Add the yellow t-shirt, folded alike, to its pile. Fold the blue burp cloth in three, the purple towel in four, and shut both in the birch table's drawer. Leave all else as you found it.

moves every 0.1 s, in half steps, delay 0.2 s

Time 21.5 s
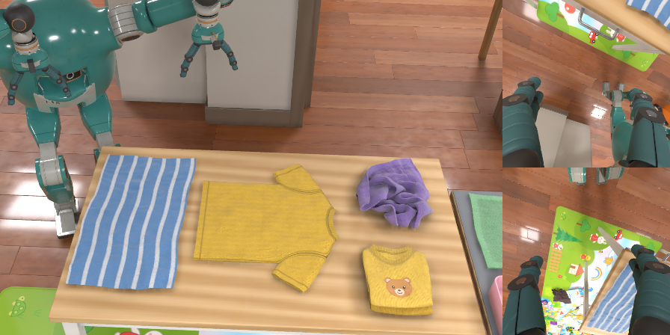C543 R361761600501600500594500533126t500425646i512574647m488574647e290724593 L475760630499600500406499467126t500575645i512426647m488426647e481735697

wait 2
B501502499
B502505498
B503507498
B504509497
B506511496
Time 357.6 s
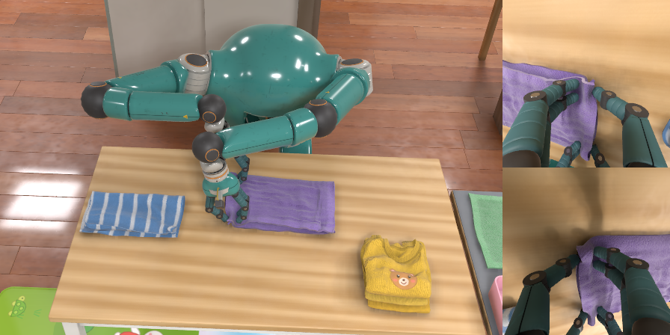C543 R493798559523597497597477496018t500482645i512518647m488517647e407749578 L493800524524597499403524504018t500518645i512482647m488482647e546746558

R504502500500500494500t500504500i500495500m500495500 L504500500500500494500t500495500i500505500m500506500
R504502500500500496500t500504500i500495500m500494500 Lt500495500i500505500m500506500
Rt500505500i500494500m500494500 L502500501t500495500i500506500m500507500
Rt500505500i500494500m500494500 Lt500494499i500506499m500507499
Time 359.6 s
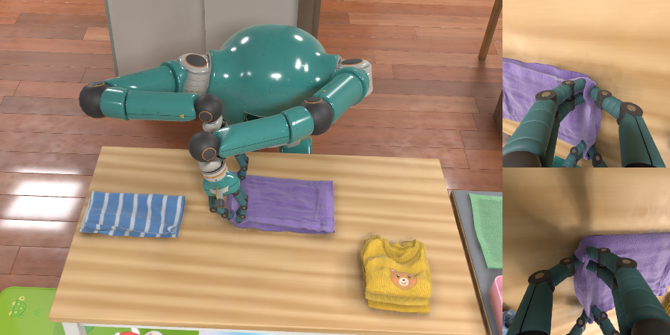C543 R495796559529596497596471496002t500486646i512506647m488505647e406749578 L495798524529596499404529504003t500513646i512493648m488493647e544745559

R518476498500500506500 L517476500500500506500
R520476497500500506500 L520474499500500506500m500510496
R525476497499500508500 L524474498502500507500
R527476497499500508500 L527474497501500509500
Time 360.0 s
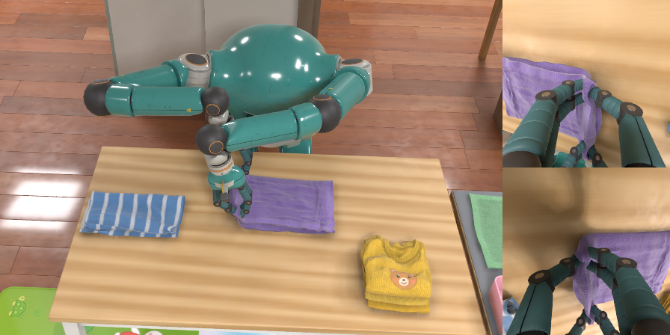C543 R498791559525597497597475496002t500486646i512506647m488505647e411746576 L498793524525597499403525504003t500513646i512493648m488494647e549742558

R531474497499500508500 L529474496501500509500
R531474497498500510500 L530476499501500509500
R527478497497500507500 L526480499501500509500
R515488499499500504500 L516488497
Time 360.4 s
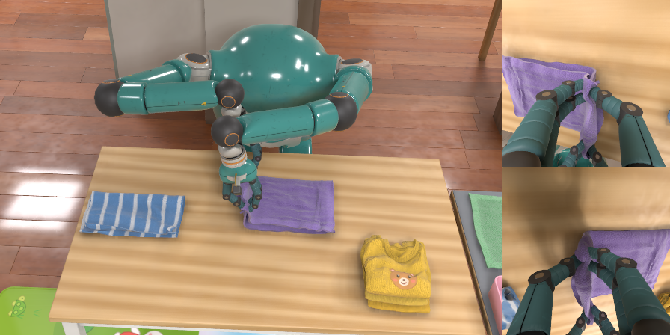C543 R504785558519598497598480496002t500486646i512506647m488505647e420742570 L503787523519598499402519504002t500513646i512493647m488494647e559739556

hold
R498502499
hold
hold
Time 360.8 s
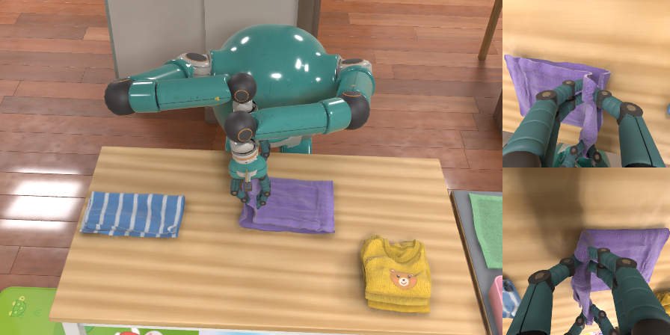C543 R507782558515599496599484496002t500486646i512506647m488505647e425739568 L507784523515599500401515504002t500513646i512494647m488494647e564737555

hold
hold
R515488499500500504500 L513488499500500504500
R529476496498500510500 L529476498501500509500
R540468496500500513500 L539470498500500513500
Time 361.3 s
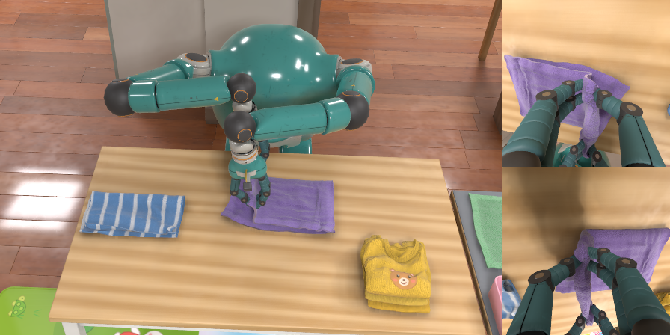C543 R507782557516599496599484496002t500486646i512506647m488505647e425739568 L507784523515599500401515504002t500513646i512494647m488494647e564737555

R540468496500500513500 L539470498501500513500
R540472496500500513500e565466492 L537472497502500511500
R540476496500502513500 L537476497502500511500
R541482494497502514500 L537480497503500514500
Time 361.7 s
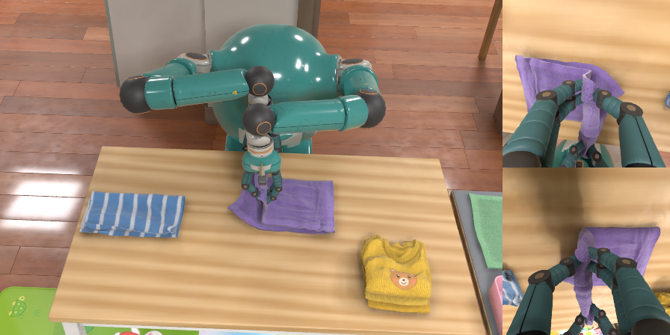C543 R515776557507600496600492496002t500486646i512506646m488505647e437734564 L514778522507600500400507504002t500513646i512494647m488494647e575735554

R538488495497500514500 L538488495503500514500
R538496495498500512500 L537498497501500513500
R538504495498500512500i500492497 L535506498502500511500
R536512496498500512500 L534510496502500511500
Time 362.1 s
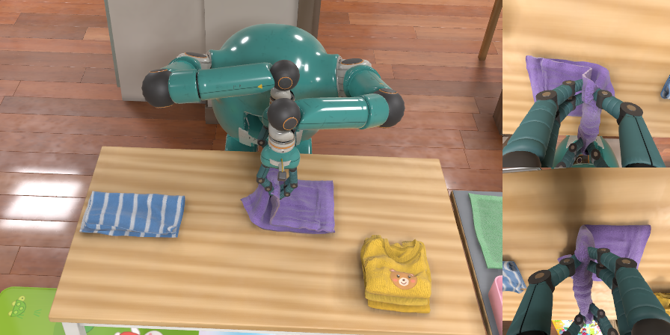C543 R523772556497600495600503496002t500486646i512506646m488505647e452728563 L522774521497600502400497504002t500513646i512494647m488494647e586735554

R535516498498500512500 L534516496501500513500
R536518496497500514500 L536518496501500513500
R536520496497500514500 L536520496501500513500
R533520497498500512500 L533520497502500511500e545514511
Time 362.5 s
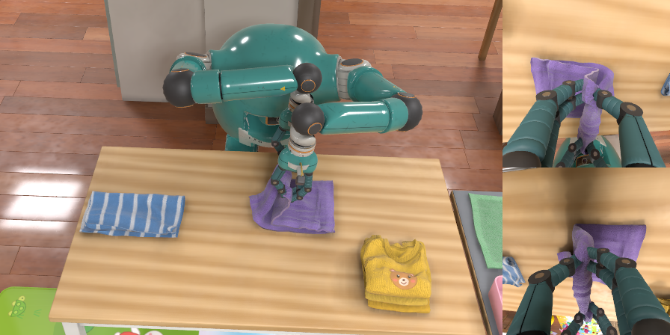C543 R531774555488599493599512495002t500486646i512505646m488504647e464728562 L529776521488599503401488504002t500513646i512494647m488495647e598739555

R533520497498500510500e553502507 L529520498502500511500
R531520497498500510500e552502509 L529520498502500511500
R531518497498500510500 L529518496502500511500
R529518498498500510500 L529518496502500511500
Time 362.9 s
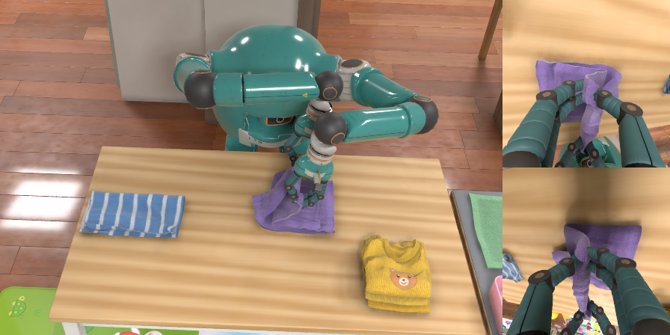C543 R538779554478597492598522495002t500486646i512505646m488504647e477729563 L536780520479598504402479503002t500513646i512494647m488495647e609743557

R529518498498500510500 L527518497502500511500
R529520498498500510500 L527520497503500510500
R527520497498500510500 L525520497501500509500
R527520497498500510500 L525520497501500509500
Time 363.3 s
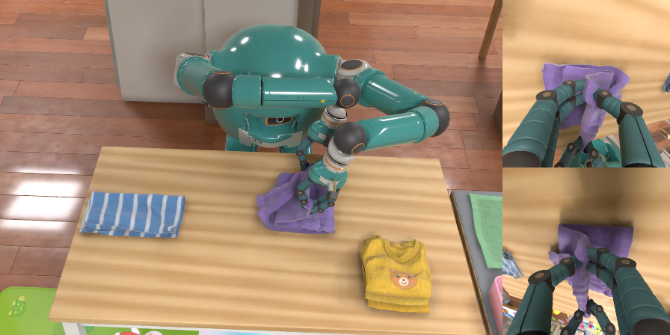C543 R545783553470595491595529495002t500485646i512505646m488504647e488731565 L542784520470595506405470503002t500513646i512494647m488495647e617747560

R524520498499500508500 L522520498501500509500
R513512499500500506500 L513512499502500507500
hold
R500500500 L500500500
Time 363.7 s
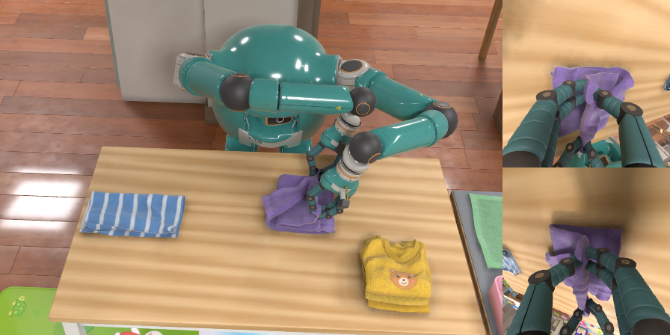C543 R550787553463593491593536494001t500485646i512505646m488504647e498734568 L548789519464593506407464503002t500513646i512494647m488495647e623751563

hold
L502502501
R504506500 L504508500
R509514499 L508514501
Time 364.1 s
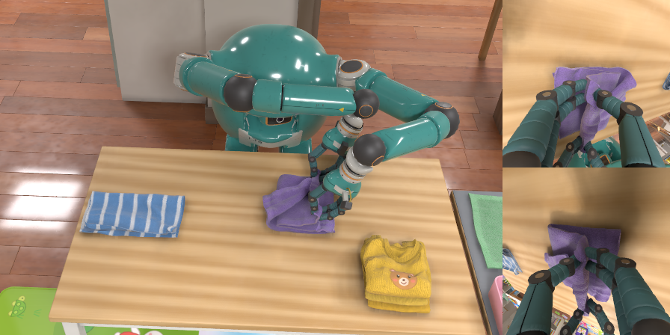C543 R551787553462592491593538494001t500485646i512505646m488504647e499735568 L548789519463592507407462502002t500513647i512494647m488495647e624751563

R513518499501500503500 L511516500499500502500
R513516499 L511516500
R511516500 L513516500
R509516499 L511516500
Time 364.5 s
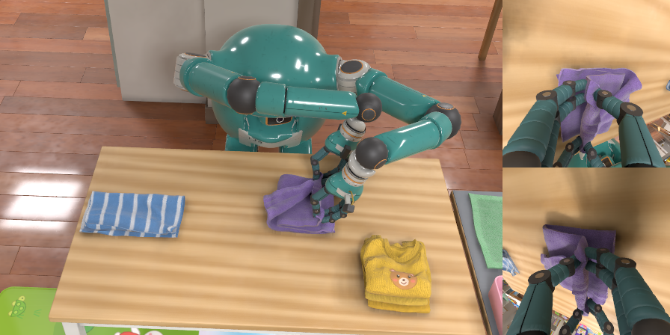C543 R553790553461592491592538495001t500485646i512505646m488504647e501737568 L550792519462592507408462502002t500513647i512494647m488495647e626753564

R507510498 L506510500499500502500
hold
hold
hold
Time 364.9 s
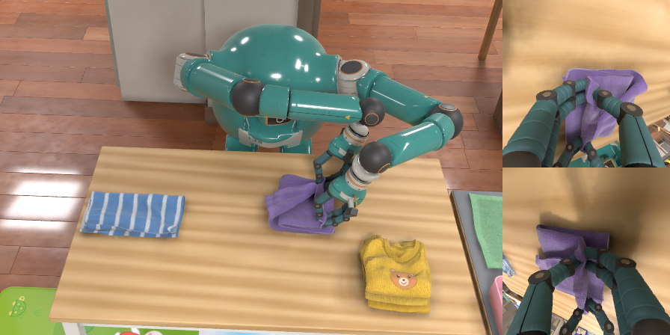C543 R555793552461592491592539494001t500485646i512505646m488504647e503739569 L552795519461592506408461502002t500513647i512494647m488495647e628754565

R504500501 L503500499
R506500500t500508496i500498498m500497498 L506500500t500492496i500503498m500503498
R508498501t500498498i500509500m500510500 L509498499t500503498i500491499m500491499
R509498499t500489499i500519500m500520500 L509498499t500512499i500482500m500481500
R509496499t500487500i500520501m500521500 L506498500t500514499i500480500m500480500
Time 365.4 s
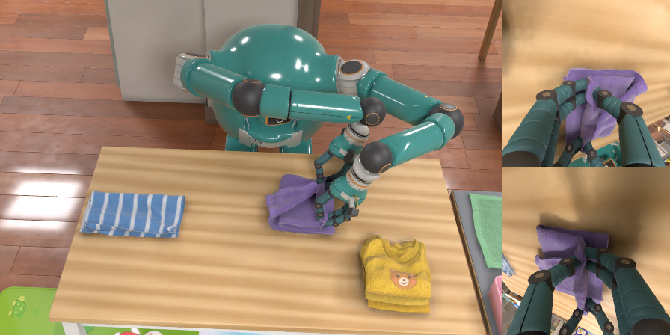C543 R555793552461592491592538494002t500485646i512505646m488504647e504739569 L552795519461592506408461503002t500514647i512494647m488495647e628754566

R506496500i500516500m500516500 L506496500t500512500m500484500
R506494500i500508500m500508500 L506494500501500498500i500492500m500492500
R506494500i500503500 L506492500t500502500i500498500m500497500
R507492498499500497500 L506492500501500498500
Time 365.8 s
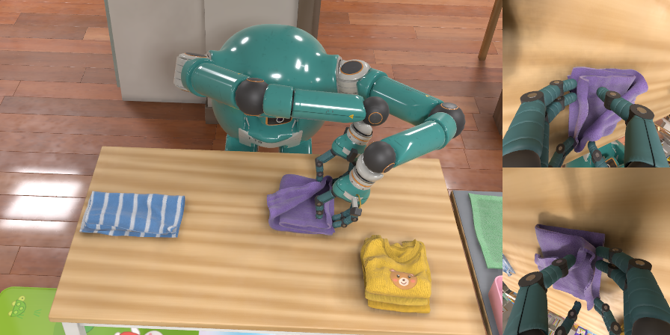C543 R557792552461592491592539494032t500474645i512524647m488523646e506739570 L554794519461592506408461503032t500526645i512476646m488477647e629754566

R507490498500500496500e502488505 L507490498500500496500
R506488500 L507488498
R504488500499500497500 L506488500
L504492500501500498500
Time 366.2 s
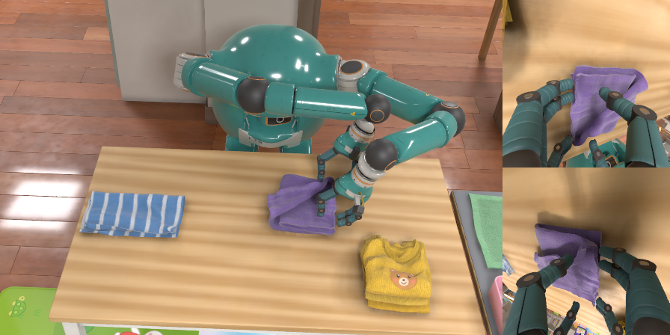C543 R559791552463592491593537494037t500472646i512527647m488526647e507738572 L556792519463593506407463502037t500528645i512474646m488474647e629753566

R500496500501500498500
R500500500
hold
hold
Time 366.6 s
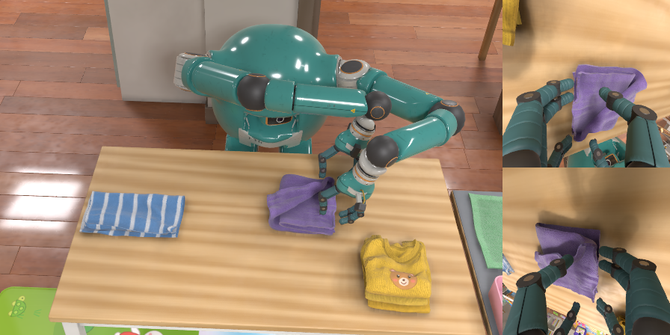C543 R559789552464593491593536494037t500472646i512527647m488526647e507737572 L557790519464593507407464502037t500528645i512474646m488474647e629752566

hold
R499482502499500497500 L500484500
R497466503498500495500 L503470499499500497500
R494464504498500495500 L503468499500500496500
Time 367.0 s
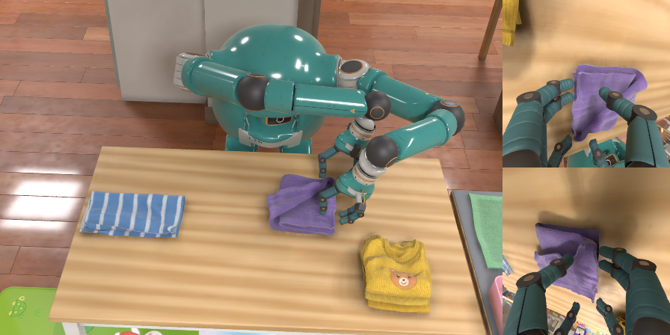C543 R559789552464593491593535494037t500472646i512527647m488526647e507737572 L557790519465593507407464502037t500528645i512474646m488474647e629752566

R492470505498500493500 L501474498500502494500
R485476505497500490500 L498480499498502493500
R476480506497500490500 L493484502498500493500
R465482508498502489500 L488488504499502491500e483482494
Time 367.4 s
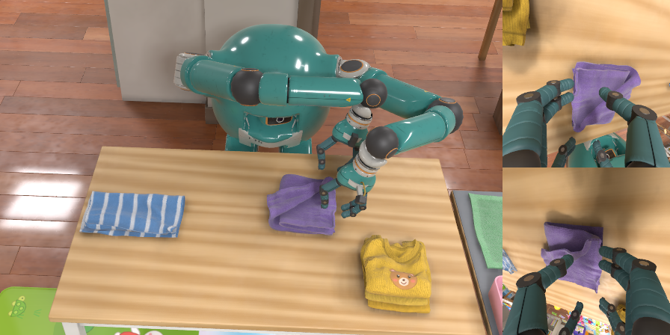C543 R558781553469595489595530494037t500472646i512527647m488526647e503733572 L557784518468594507405468503037t500528645i512474646m488474647e627750565

R453484510497502486500e425474478 L483490504498504489500
R442486512497504484500e412474480 L478490507498504489500
R435486514497506484500 L475490510496504488500
R427488513497506484500 L472492511496506488500
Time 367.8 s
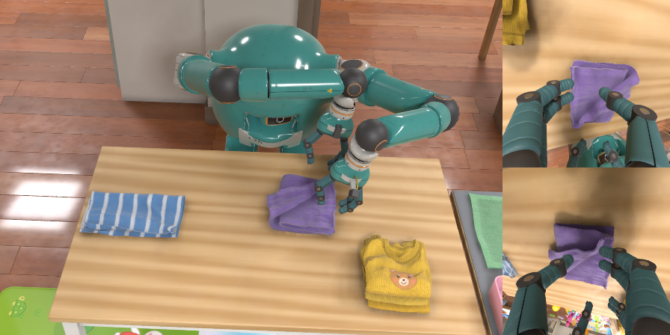C543 R549777555478597486598521492037t500472646i512527647m488526647e490728567 L554781519475597506403475506037t500528645i512474646m488474647e623746564

R423488512497506484500 L468492511496506488500
R420490513499506485500 L467494513497506486500
R420490513499506487500e398496504 L465494513497506486500
R419492510498508489500 L465494513497506486500
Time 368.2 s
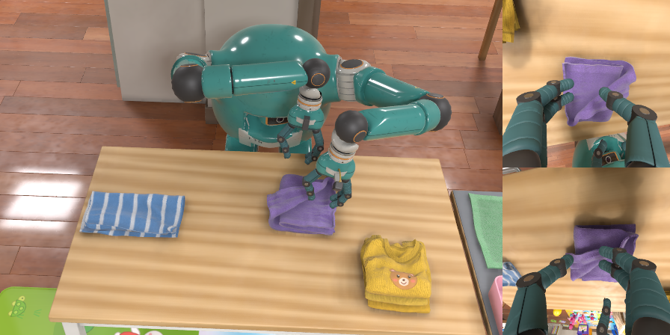C543 R534775558490598485599508487037t500472646i512527647m488526647e468725564 L548779522484599504402484510037t500528645i512474646m488474647e617743561

R424490510497508490500 L467496513497506486500
R426492509498508493500 L470498512495508485500
R431492506500508496500 L472498513496508488500
R435494503501510498500 L474500514496506488500
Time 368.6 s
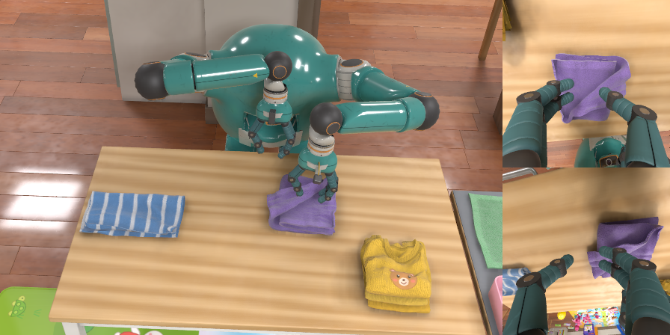C543 R516773560498598482598498482037t500472646i512527647m488526647e446725566 L541778524496600501401495515037t500528645i512474646m488474647e608740558

R440494501501510498500e439502526 L474500514497504486500
R442494502498508499500 L474502514497506486500
R441492503498508499500 L475504514496506488500e466478500
R442494502498510499500 L475506516496506488500e466472504
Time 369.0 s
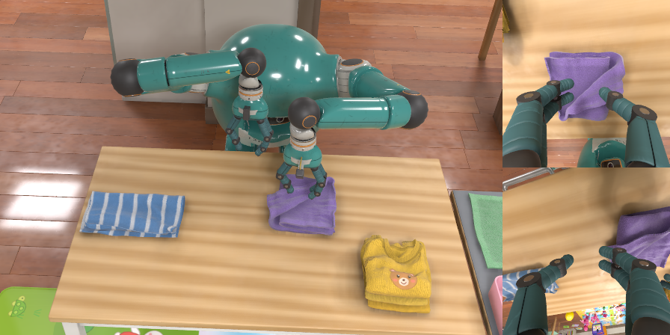C543 R502771561500598482597496475037t500472646i512527647m488526647e430727571 L535778527506600498402506520037t500528645i512474646m488474647e600737556

R442494502498510499500 L475506516496506488500e463478501
R442494502501510498500 L475508516497506486500
R442496502501510498500 L474510518497506486500
R444496502498512499500 L474512518496508488500
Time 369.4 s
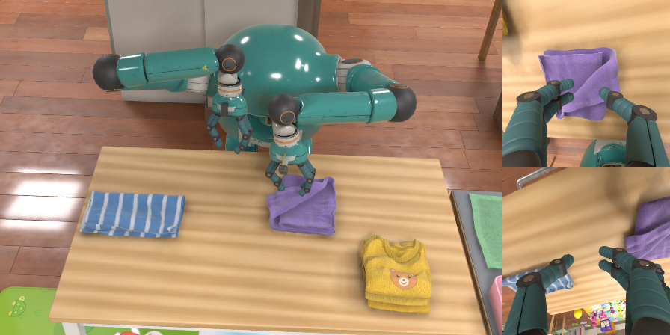C543 R489770562500598480595494468037t500472646i512527647m488526647e418728578 L530780531515599495404516524037t500528645i512474646m488474647e592733556

R444494502498512499500 L474510518496508488500
R444496502499512497500 L473512520497506486500
R444498502499512497500 L473514520497506486500
R444498502501512498500 L473516520495508485500
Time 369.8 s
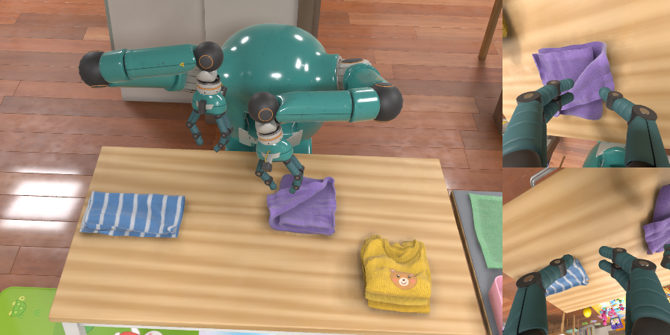C543 R476769562499598480591492460037t500472646i512527647m488526647e407732587 L524782535525596491408527529037t500528645i512474646m488474647e584732556

R444496502501512498500 L473516520495508485500
R446498501499514497500 L473518520497506486500
R448498502498514499500 L475518521496506488500
R468500501 L485510511496504492500
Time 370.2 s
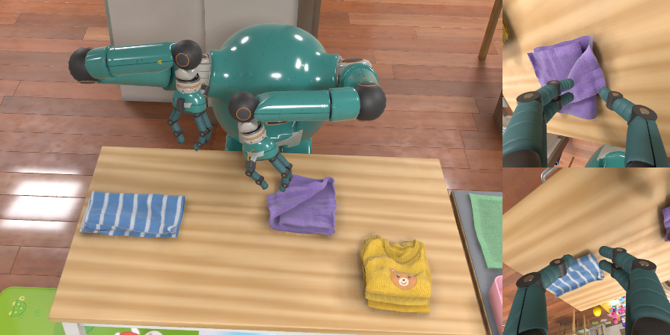C543 R464768563500598480587490452037t500472646i512527647m488526647e398735596 L519786539535593486413538533037t500528645i512474646m488474647e574732556

R491500501500502500500
hold
L502500501
hold
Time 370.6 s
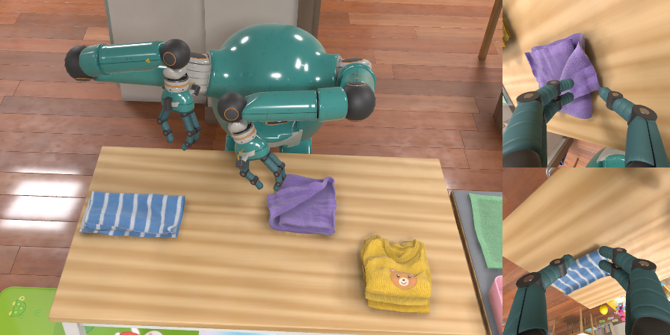C543 R458768563499598479584490448037t500472646i512527647m488526647e394738602 L516787541539590483416543534037t500528645i512474646m488474647e567732556

hold
L501510498e499496502
L503520497e501494503
L504524495e499496502
L504524495e502498501
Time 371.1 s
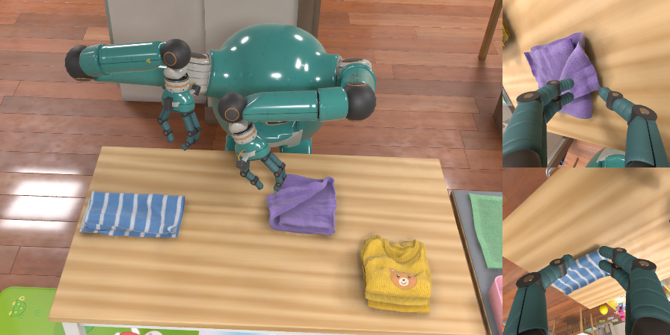C543 R458768563499598479585490448037t500472646i512527647m488526647e394738602 L516788541539591484416542534037t500528645i512474646m488474647e568732557

L504524495e501504498
Re500496506 L504522495e502508494
L504524495e502512494
L503522497
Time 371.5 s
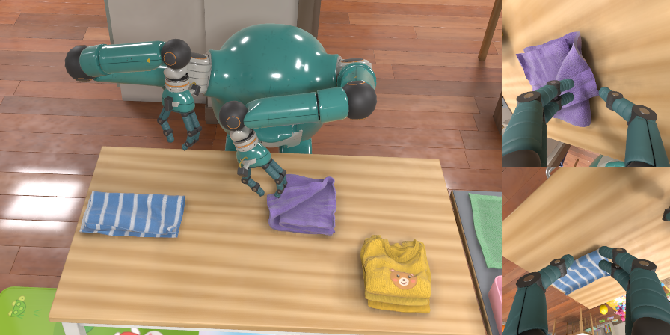C543 R458768563499598479585490448037t500472646i512527647m488526647e394738602 L517793540539591484416542534037t500528645i512474646m488474647e568731557

L503514499
hold
hold
L500500500
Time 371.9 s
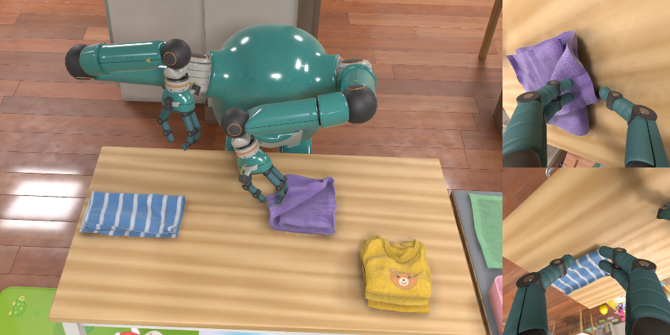C543 R458768563499598479585490448037t500472646i512527647m488526647e394737603 L518798540539591484416542534037t500528645i512474646m488474647e569733556

L500502500
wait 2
L503502499t500497500i500504500m500504500
L505504498t500496500m500505500
L506504496i500504500
L505502498t500496500i500504500m500505500
L505500498501500498500t500496500i500504500m500505500
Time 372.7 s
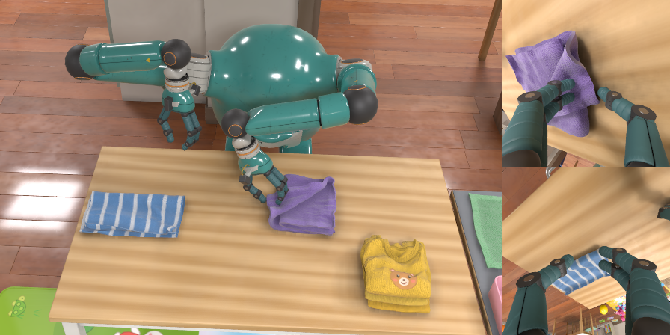C543 R458768563499598479585490448037t500472646i512527647m488526647e394737603 L518798539539591484416542534032t500525645i512476646m488476647e569734555

L505500498i500504500m500505500
L504500500499500497500t500496500i500504500m500505500
L503500499t500496500i500504500m500505500
L501498498499500497500i500504500m500505500
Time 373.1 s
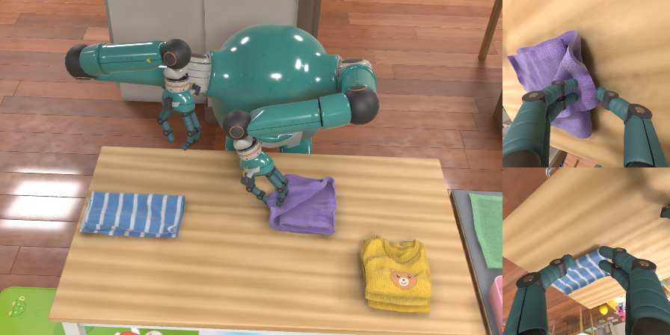C543 R458768563499598479585490448037t500472646i512527647m488526647e394737603 L519798539540590484416543534023t500521645i512481646m488481647e570734555

L503498499t500496501i500504501m500505500
L502498501499500497500t500496501i500504501m500506500
L500498500t500496500i500505500
Lt500495500i500506500m500506500
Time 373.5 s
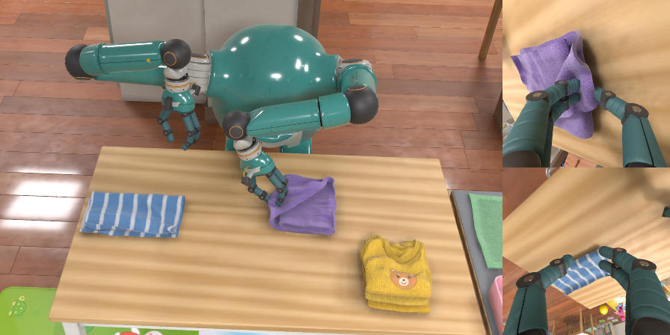C543 R458768563499598479585490448037t500472646i512527647m488526647e394737603 L520798539541589483417545534015t500517645i512485646m488486647e569734555

Lt500494500i500506500m500506500
Li500506500m500506500
L500500500t500494499i500507499m500507499
Lt500497499i500508499m500509499
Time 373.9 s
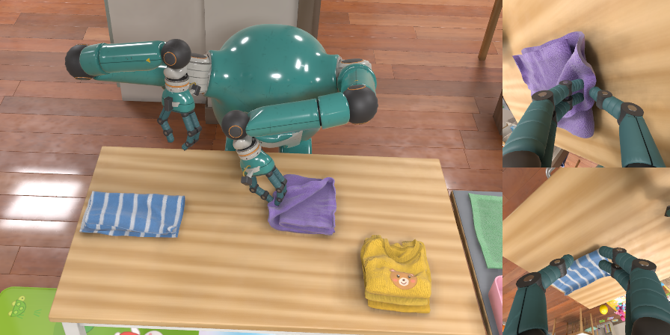C543 R458768563499598479585490448037t500472646i512527647m488526647e394737603 L520798539542589483418546534005t500512646i512490647m488490648e569733556

Li500508498m500504498
L500500500t500494498i500505498m500506497
Lt500489496i500507497m500508496
Lt500485494i500509495m500511495
Lt500485494i500510495m500512495
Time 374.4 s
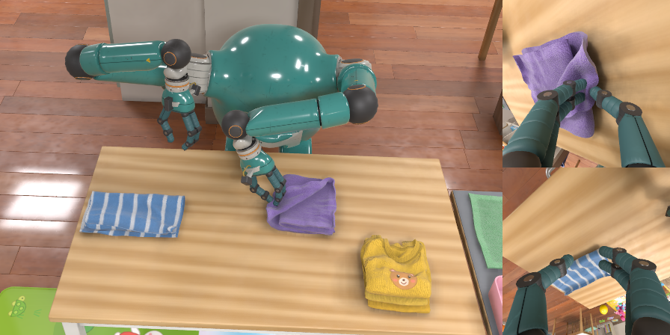C543 R458768563499598479585490448037t500472646i512527647m488526647e394737603 L520798539542589483418546534003t500512647i512493648m488492648e569733556

L500498500
L503488499501502503500
L505478498502502505500
L508476495506504507500
L511476493506506507500
L512478492507508509500
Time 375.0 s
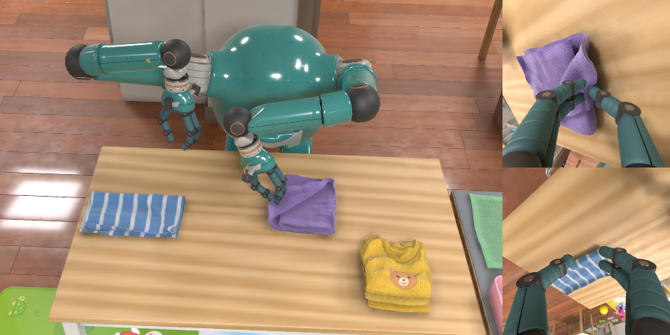C543 R458768563499598479585490448037t500472646i512527647m488526647e394737603 L521795538540590483417544535002t500512647i512493648m488493648e571732556

L514478490509512510500
L519480488513516511500
L521480489512516513500
L514488492507510509500
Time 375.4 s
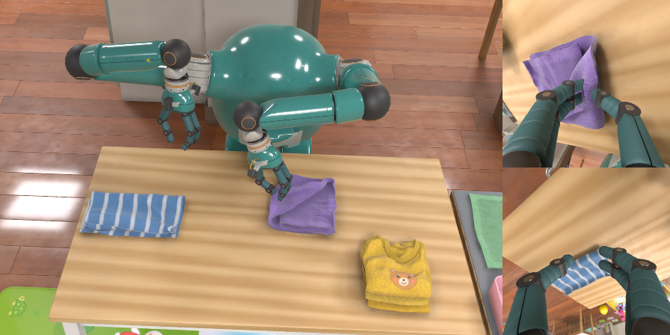C543 R458768563499598479585490448037t500472646i512527647m488526647e394737603 L523790537533593486417536543002t500512647i512493648m488493648e577731556

hold
R498500499
hold
L503500499500502500500
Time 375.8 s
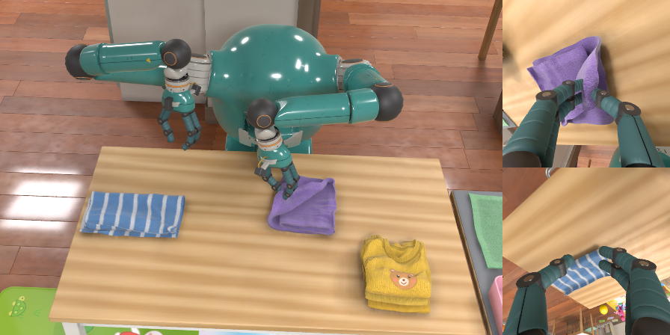C543 R458768563499598479585490448037t500472646i512527647m488526647e394737603 L526787535526596489419528551002t500512647i512493648m488493648e584732556

L511494493505510504500
L521488489511516511500
L525486486514518514500
L525486484515520516500
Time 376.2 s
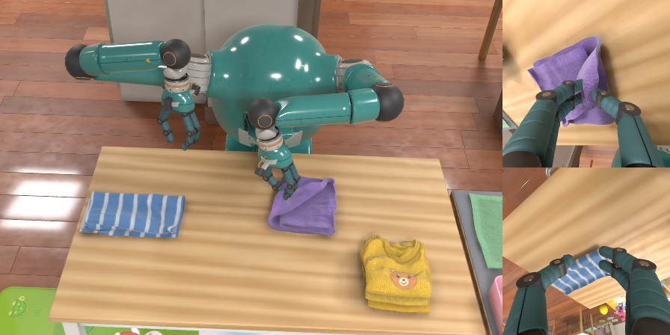C543 R458768563499598479585490448037t500472646i512527647m488526647e394737603 L527787534525596490420526554002t500512647i512493648m488493648e585732556

L525488484515520516500
L527490485516518515500
L525492484516518515500
L525496484514518514500e527512502
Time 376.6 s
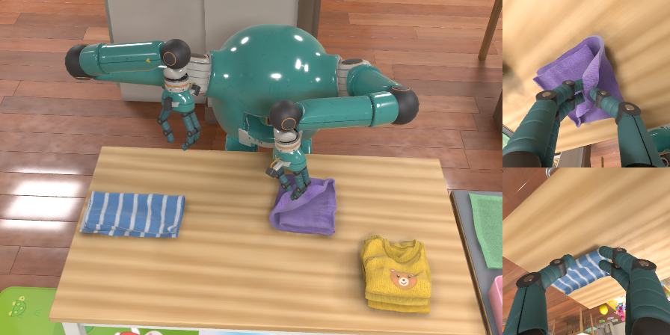C543 R458768563499598479585490448037t500472646i512527647m488526647e394737603 L532784531512599498427510567002t500512647i512493648m488493648e595735556

L523498485513520511500e523512502
L522502487513520511500e517512500
L522506487513520511500
L523508485513520511500
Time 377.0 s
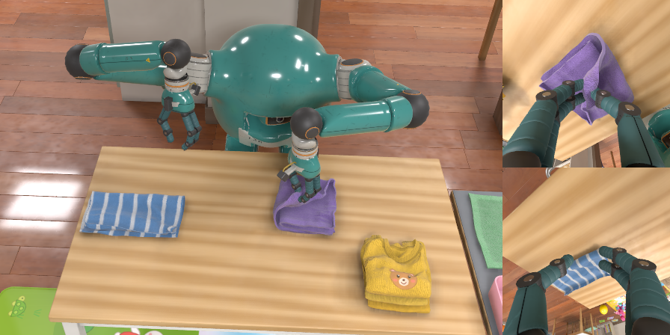C543 R458768563499598479585490448037t500472646i512527647m488526647e394737603 L537783528502600508437495577002t500512647i512493648m488494648e601738556

L520510486512520509500
L520510486512518509500
L519510488509518510500
L519510488509516510500
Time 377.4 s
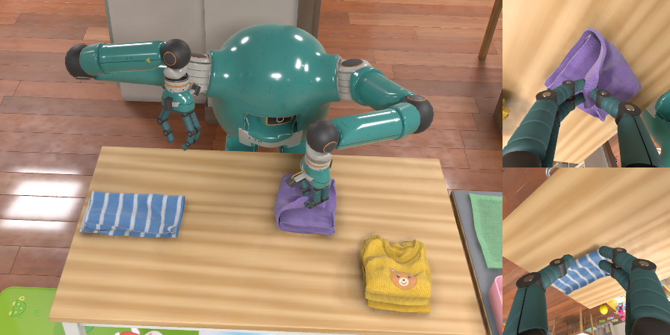C543 R458768563499598479585490448037t500472646i512527647m488526647e394737603 L542784525496598518450483585002t500512647i512493647m488494648e604742556

L517510489509514510500
L516512491510514508500
L516512491508514507500
L514512492506512507500
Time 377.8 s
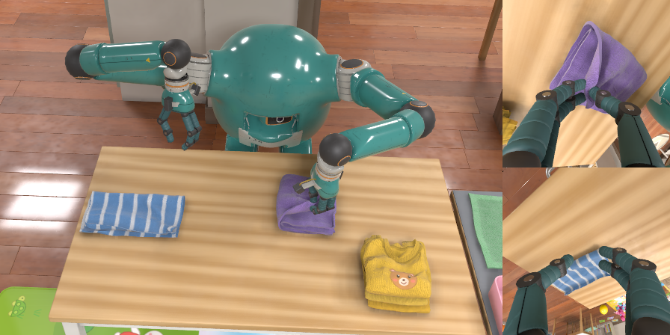C543 R458768563499598479585490448037t500472646i512527647m488526647e394737603 L546787523491596526462473589002t500512647i512493647m488494648e606745555

L508508495505508504500
hold
L500500500500500500500
hold
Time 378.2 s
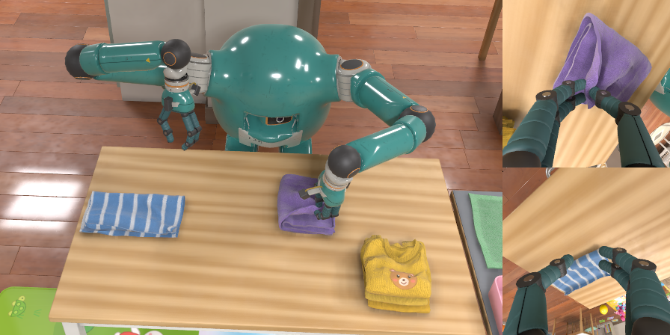C543 R458768563499598479585490448037t500472646i512527647m488526647e394737603 L549789521489594531471467590002t500512647i512493647m488494648e606748555

hold
L501504496
L504506491502502501500
L502508488
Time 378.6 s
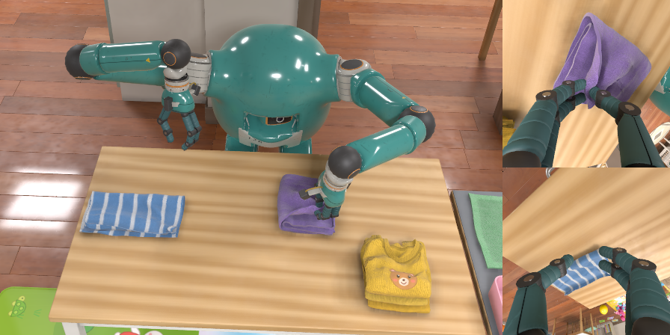C543 R458768563499598479585490448037t500472646i512527647m488526647e394737603 L549789521489594531471467590002t500512647i512493647m488494648e606748555

L504510489502502501500
L504510491502504501500
L504508489
L504508489502502501500e493498495
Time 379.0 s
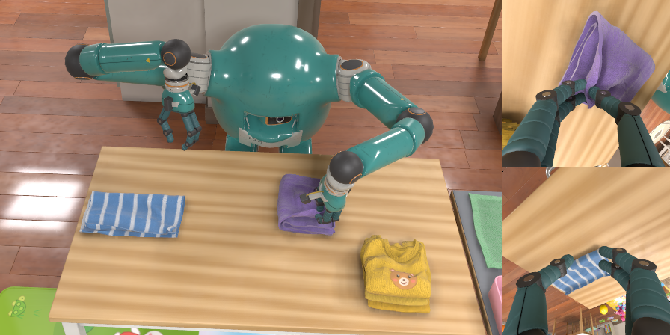C543 R458768563499598479585490448037t500472646i512527647m488526647e394737603 L549791519489594533473466590002t500512647i512493647m488494648e605749554

L504508491502502501500e493496497
L502504494e494498498
Le499500497
hold
